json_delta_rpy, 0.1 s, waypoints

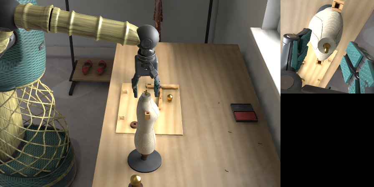R 835 -451 376, 0 4 -100, -96 -26 -1, 65. Base. Camera 1039 -1628 1220, -15 80 -58, 98 20 1

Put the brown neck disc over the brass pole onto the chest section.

{"arm": {"position": {"x": -2.0, "y": 9.8, "z": 40.0}, "rotation": {"roll": -0.4, "pitch": -0.1, "yaw": 0.1}}, "base": {"forward": 0.4, "left": 0.0, "turn_left": 0.0}}
